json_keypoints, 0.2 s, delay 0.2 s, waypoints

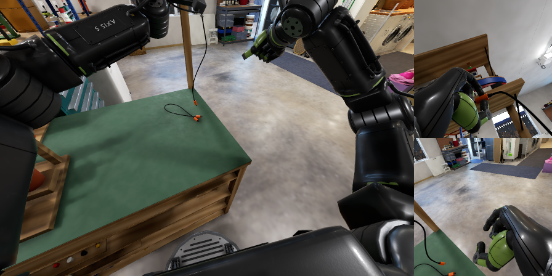R 562 -255 334, 57 41 -71, 58 -82 0, 13, tips 17 27 106, 17 67 108, 6 43 74, -10 40 66, -22 39 59. L 718 -53 531, 96 -25 -8, -8 2 -100, 1, tips 19 -34 106, 18 -57 108, 6 -45 63, -10 -43 56, -22 -42 51. Base. Camera 101 -18 490, 65 -14 -74, -21 -98 0
{"right": {"points": [493.4, -303.9, 419.0, 552.8, -241.5, 333.8, 571.9, -268.6, 333.8], "thumb": [17.3, 27.0, 106.1], "index": [17.4, 66.9, 107.7], "middle": [6.3, 43.4, 74.4], "ring": [-9.6, 40.1, 65.7], "little": [-21.7, 39.4, 59.1]}, "left": {"points": [601.9, -22.6, 540.9, 716.8, -52.5, 520.4, 718.5, -52.9, 541.7], "thumb": [18.7, -34.5, 105.9], "index": [18.5, -56.7, 107.6], "middle": [6.3, -45.1, 62.5], "ring": [-9.8, -42.6, 55.6], "little": [-22.1, -41.8, 50.8]}, "base": [0.0, 0.0, 0.000]}

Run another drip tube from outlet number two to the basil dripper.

{"right": {"points": [493.6, -303.8, 418.1, 552.9, -241.4, 332.9, 572.1, -268.5, 332.9], "thumb": [17.4, 26.8, 106.2], "index": [17.4, 66.0, 107.6], "middle": [6.3, 43.4, 74.7], "ring": [-9.7, 40.1, 65.4], "little": [-21.4, 39.5, 58.7]}, "left": {"points": [600.6, -24.2, 567.0, 716.2, -53.4, 550.2, 717.3, -53.5, 570.1], "thumb": [19.8, -41.0, 103.0], "index": [19.5, -50.2, 103.7], "middle": [6.3, -44.4, 63.4], "ring": [-9.9, -42.8, 55.3], "little": [-21.8, -41.9, 50.9]}, "base": [0.2, -0.7, 0.000]}
